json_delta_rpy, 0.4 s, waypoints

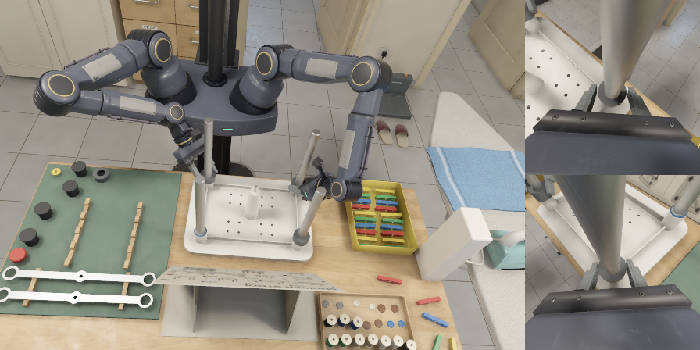R 344 8 77, 45 55 -70, 78 -63 1, 49. L 352 311 76, -56 -43 -71, -61 79 0, 56. Base. Camera 1086 64 1061, -61 10 -79, 0 99 13

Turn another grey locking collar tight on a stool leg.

{"right": {"position": {"x": -0.6, "y": 1.2, "z": -1.0}, "rotation": {"roll": -0.1, "pitch": 0.4, "yaw": 18.4}, "grip": 0.55}, "left": {"position": {"x": -0.4, "y": -0.3, "z": 0.6}, "rotation": {"roll": -0.1, "pitch": -0.4, "yaw": 17.7}, "grip": 0.55}, "base": {"forward": 0.2, "left": -0.1, "turn_left": 0.0}}
